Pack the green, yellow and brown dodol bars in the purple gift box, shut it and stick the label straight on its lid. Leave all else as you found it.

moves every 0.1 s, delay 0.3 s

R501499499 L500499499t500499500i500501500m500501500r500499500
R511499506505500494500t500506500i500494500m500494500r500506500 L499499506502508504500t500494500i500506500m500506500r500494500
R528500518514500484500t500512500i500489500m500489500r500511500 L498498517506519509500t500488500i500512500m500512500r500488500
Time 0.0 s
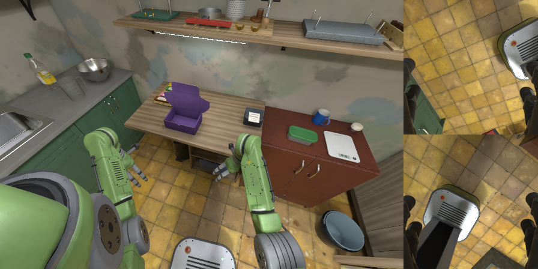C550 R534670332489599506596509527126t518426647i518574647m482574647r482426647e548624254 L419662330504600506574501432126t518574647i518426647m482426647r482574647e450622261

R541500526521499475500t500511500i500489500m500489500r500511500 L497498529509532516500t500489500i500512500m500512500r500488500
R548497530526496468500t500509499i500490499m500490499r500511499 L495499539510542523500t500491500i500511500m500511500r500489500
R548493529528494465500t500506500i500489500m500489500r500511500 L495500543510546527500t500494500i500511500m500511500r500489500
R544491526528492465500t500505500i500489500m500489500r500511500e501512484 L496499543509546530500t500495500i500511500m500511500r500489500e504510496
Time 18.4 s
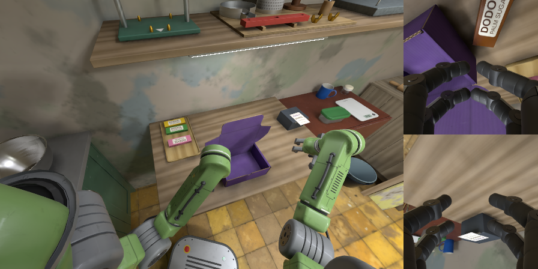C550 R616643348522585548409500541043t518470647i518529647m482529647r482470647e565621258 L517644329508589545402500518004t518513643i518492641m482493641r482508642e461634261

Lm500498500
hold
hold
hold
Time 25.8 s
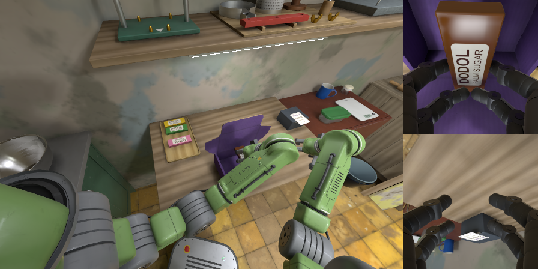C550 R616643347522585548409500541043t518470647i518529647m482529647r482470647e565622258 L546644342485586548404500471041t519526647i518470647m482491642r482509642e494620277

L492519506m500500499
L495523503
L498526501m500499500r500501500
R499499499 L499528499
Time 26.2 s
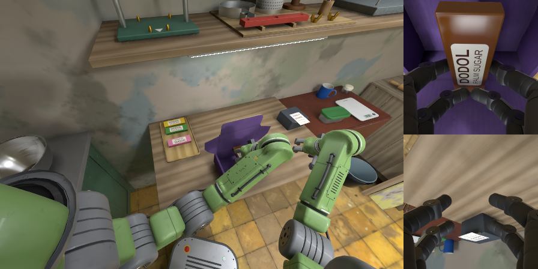C550 R616643347522585548409500541043t518470647i518529647m482529647r482470647e565622258 L544648345485586548404499472041t519526647i518470647m482491642r482508642e492622277

Re500499501 L499526499i500520495r500499500e496513498
L499521499t500486496i500521494m500501500
L499514499
L499508498
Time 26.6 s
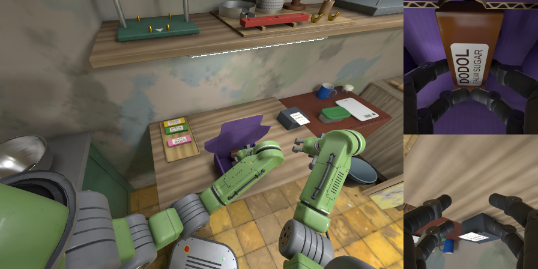C550 R616643347522585548409500541043t518470647i518529647m482529647r482470647e565622258 L543659346485586548404499472041t519526647i518470647m482491642r482508642e489626276

L499505498t500487496i500520495
L499502499i501519495m500499500r500501500
Lt499488497m500498501r500502501
Li501518496
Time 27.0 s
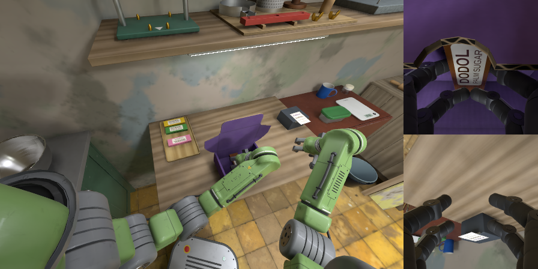C550 R616642347522585548409500541043t518470647i518529647m482529647r482470647e565620257 L543666346485586548404499472040t519526647i518470647m482492642r482507642e488628276

hold
Lt500491498i501514497
L498499500498500499500t500497499i500505499m500501500
L498499500496500499500t501500500i500499500m500500499
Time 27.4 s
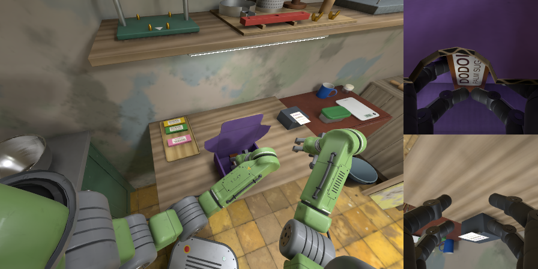C550 R616642347522585548409500541043t518470647i518529647m482529647r482470647e565620258 L543666346486586548404500472041t518527647i518470647m482490642r482509642e488629276

L499499500496500499500t500501500i500499500m500499500r500501500
L499499500496500499500t500502500i500498500m500497500r500502500
L499498500496500498500t500502500i500498500r500503500
L499497500497500499500t500505499i500494500m500491501r500509501
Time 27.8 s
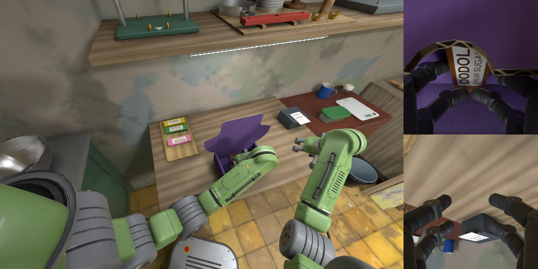C550 R616642347522585548409500541043t518470647i518529647m482529647r482470647e565620258 L543666346486588546404500472043t518528647i518469647m482490642r482509643e488628276

L500489498t500508499i500492500m500481503r500520503
L502478495502499500500t500505500i500494500m500481504r500520504
L503467493504499501500t500501500i500498500m500485503r500516503
L502461491504499502500t500499500i500502500m500492501
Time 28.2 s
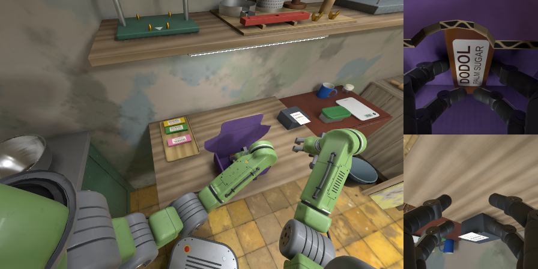C550 R616642347522585548409500541043t518470647i518529647m482529647r482470647e565620258 L543666346488590541404500472048t518531647i518466647m482487642r482512643e489627278

L495460488505501501500i500504500r500504500
L485466485505505501500m500497500
L468479483503509501500r500502500
L455491481501513501500r500501500
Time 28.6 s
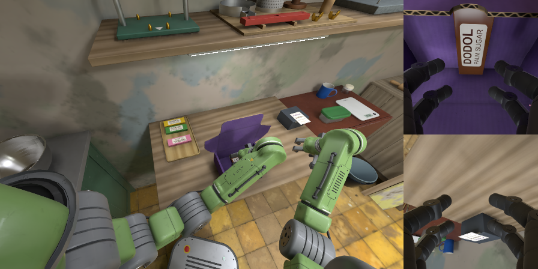C550 R616642347522585548409500541043t518470647i518529647m482529647r482470647e565620258 L545653344486589544404500471058t518535647i518461647m482468646r482532647e491623277

L449497480501514501500
L448498481501514500500
L449499481501515501500
L449499483501516501500
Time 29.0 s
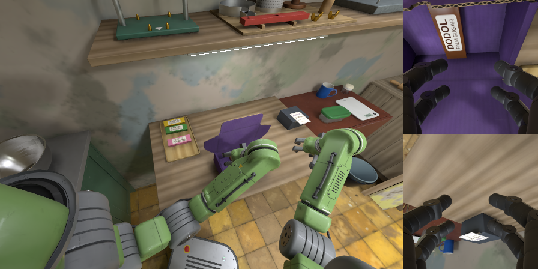C550 R616642347521585548409500541043t518470647i518529647m482529647r482470647e564620258 L533643337492586550401500484054t518535647i518465647m482465646r482535647e480627270

L448500491500517501500
L447501502500519501500
L451502516501520501500
L458503528501520500500
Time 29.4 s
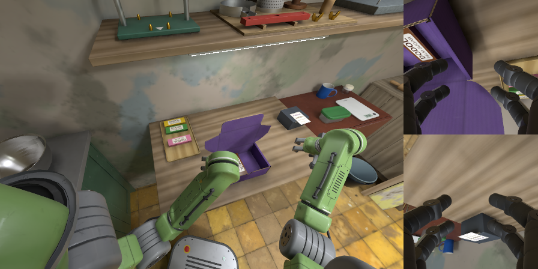C550 R616642348521585548409500541043t518470647i518529647m482529647r482470647e565620258 L512642329504585552400501507054t518535647i518465647m482465646r482535647e459633258

L465505537500519500500
L470506543500518501500
L471505545501518501500
L471504544501518501500
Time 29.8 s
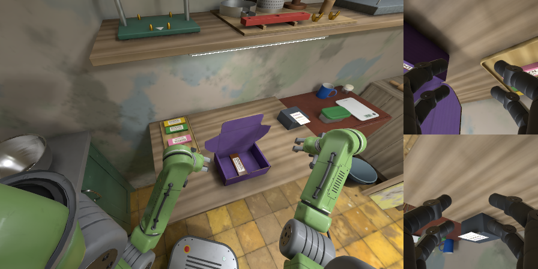C550 R616642348522585548409500541043t518470647i518529647m482529647r482470647e565620258 L492643336520585549407501536054t518535647i518465647m482465646r482535647e451636250

L471504544501518501500
L471504544501518500500
L472505544501517500500
L472505545501517501500
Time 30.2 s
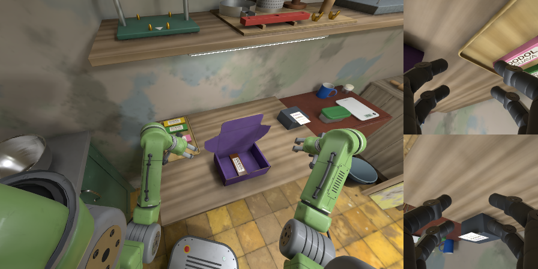C550 R616642348522585548409500541043t518470647i518529647m482529647r482470647e565620258 L480646354532585542420501561054t518535647i518465647m482465646r482535647e454636264

L472505545500518501500
L473505545500518501500
L473505545501517501500
L474505543501517501500
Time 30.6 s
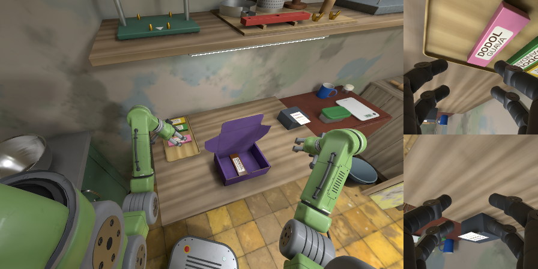C550 R616642347522585548409500541043t518470647i518529647m482529647r482470647e565620258 L468648373543585532440500580054t518535647i518465647m482465646r482535647e449631286

L478503536501515501500
L484502527501511501500
L492501514
L499500504
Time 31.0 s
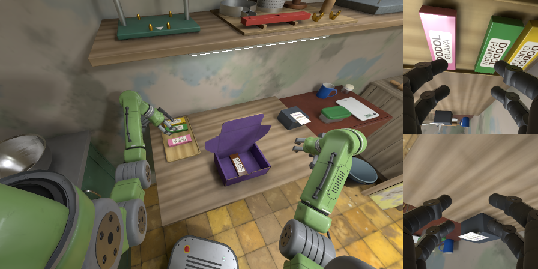C550 R616642347522585548409500541043t518470647i518529647m482529647r482470647e565620257 L456650393550585519464501593054t518535647i518465647m482465646r482535647e441619308

L502500499500500501500
hold
hold
hold
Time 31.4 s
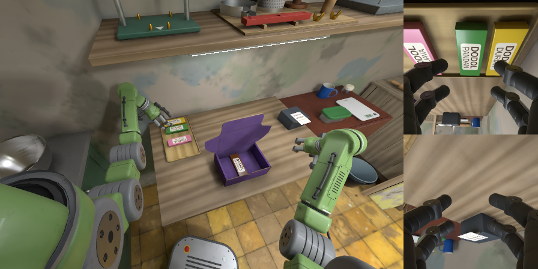C550 R616642347522585548409500541043t518470647i518529647m482529647r482470647e565620257 L452651400552585514473500596054t518535647i518465647m482465646r482535647e438611317

hold
L501499498
L502498498
hold
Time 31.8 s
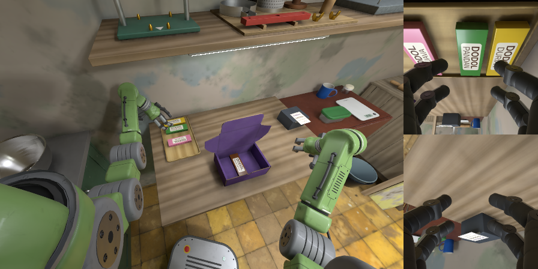C550 R616642347522585548409500541043t518470647i518529647m482529647r482470647e565620257 L452651400551585514474500596054t518535647i518465647m482465646r482535647e438611317

hold
hold
L508506500
L516512500
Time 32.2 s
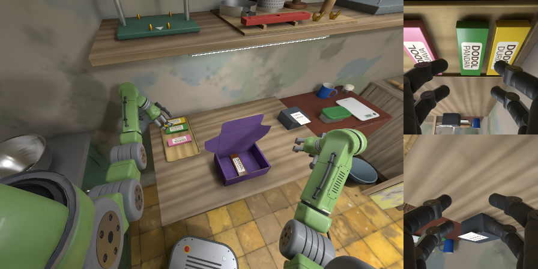C550 R616642347522585548409500541043t518470647i518529647m482529647r482470647e565620257 L452651400551585514474500596054t518535647i518465647m482465646r482535647e438611317

L524517500
L527519501
L520518501
L511513500
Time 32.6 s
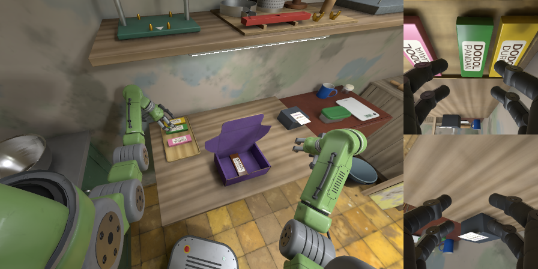C550 R616642347522585548409500541043t518470647i518529647m482529647r482470647e565620257 L457655401551585514473500596054t518535647i518465647m482465646r482535647e440612317

L506509498501500500500
L504506496
L503502494
L503502492
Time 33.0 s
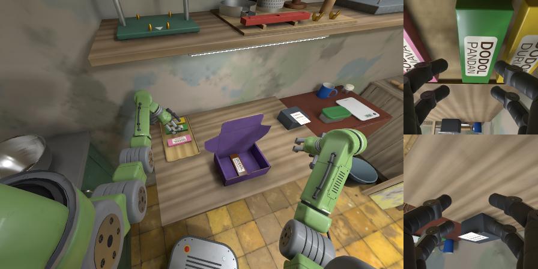C550 R616642347522585548409500541043t518470647i518529647m482529647r482470647e565620257 L464662401551585514474500596054t518535647i518465647m482465646r482535647e443615316

L502504495
L501507498
L501509499t501497500
L501510498
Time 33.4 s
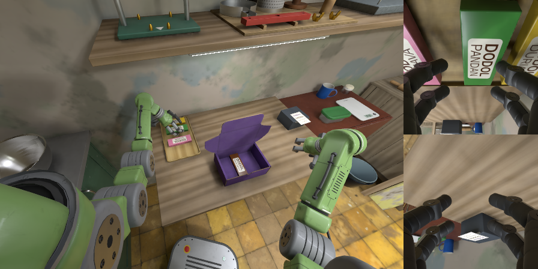C550 R616642347522585548409500541043t518470647i518529647m482529647r482470647e565620257 L466663400551585515474499596056t518537647i518465647m482465646r482535647e445618314

L501510497
Lt501498501
hold
hold
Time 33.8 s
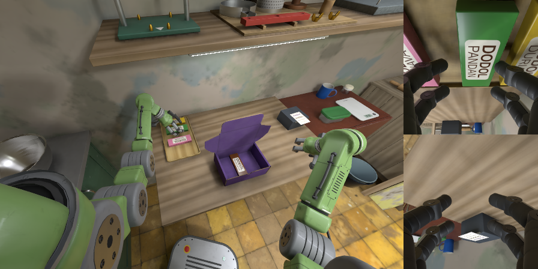C550 R616642348522585548409500541043t518470647i518529647m482529647r482470647e565620258 L465664401551585516474497596054t518535646i518465647m482465646r482535647e444618315

L500503497
L500497499
L500497501
L499500502t501499501
L499502500
L500503499
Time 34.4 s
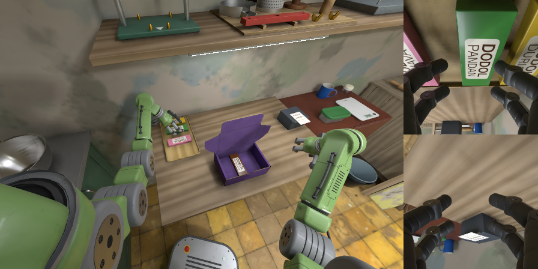C550 R616642348522585548409500541043t518470647i518529647m482529647r482470647e565620258 L465663401550585515474498596054t518535647i518465647m482465646r482535647e444617315

L500503498
L501501497
L501500494t499500499
L502499493
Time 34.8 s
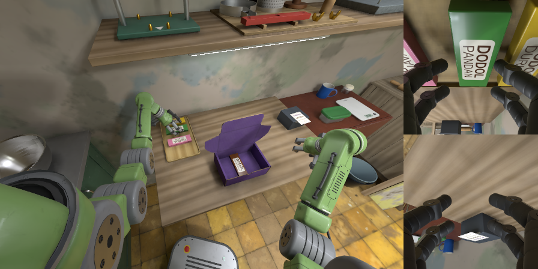C550 R616642347522585548409500541043t518470647i518529647m482529647r482470647e565620257 L465664401551585514474500596054t519535648i518465647m482465646r482535647e444616316

L502499492
L502499492
hold
L500500498
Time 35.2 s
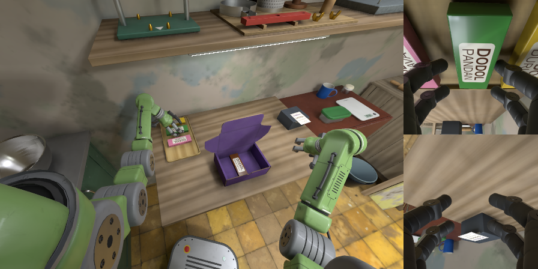C550 R616642347522585548409500541043t518470647i518529647m482529647r482470647e565620257 L466665400551585514474500596054t519535647i518465647m482465646r482535647e444618314

L500502500
L499503501
L499503501
L500502501
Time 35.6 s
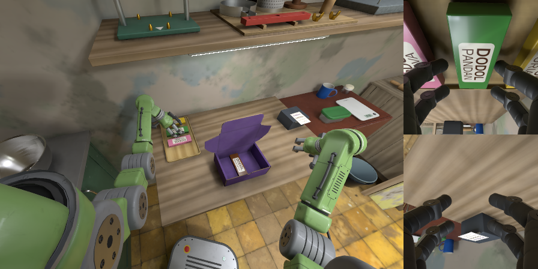C550 R616642347522585548409500541043t518470647i518529647m482529647r482470647e565620257 L466665398551585514474500596054t518535647i518465647m482465646r482535647e445619313

L500501500i500499500
hold
hold
Lt500494500i500505500m500505500r500494500
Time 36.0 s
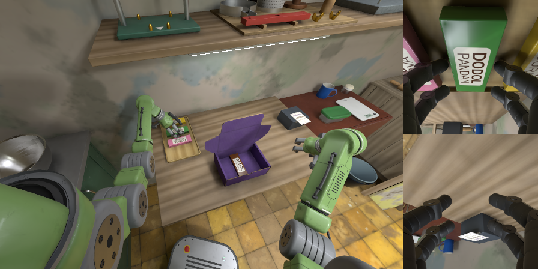C550 R616642347522585548409500541043t518470647i518529647m482529647r482470647e565620257 L466666399551585514474500597054t518535647i518465647m482465646r482535647e445618314

Lt500489500i500511500m500511500r500489500
Lt500489500i500512500m500512500r500489500
Lt500499500i500510500m500504500r500495500
Li500500499m500504501r500496500
Lt500493498i500507498m500504499r500495498
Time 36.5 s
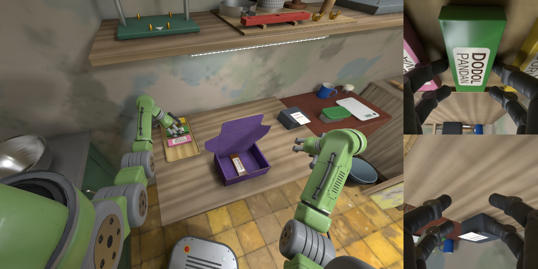C550 R616642347522585548409500541043t518470647i518529647m482529647r482470647e565620257 L466666399551585514474500597047t518530647i518467647m482469646r482530647e444618314

Lt500486496i500514496m500512496r500488496
Lt500483495i500520495m500517494r500483494
Li500521495r500487496
Lm500508498
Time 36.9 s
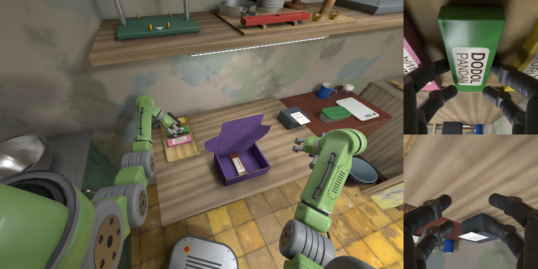C550 R616642347522585548409500541043t518470647i518529647m482529647r482470647e565620257 L466666399551585514474500596043t518529647i518469647m482476647r482523646e444618314

Lt500486496m500502499
hold
hold
L498489498
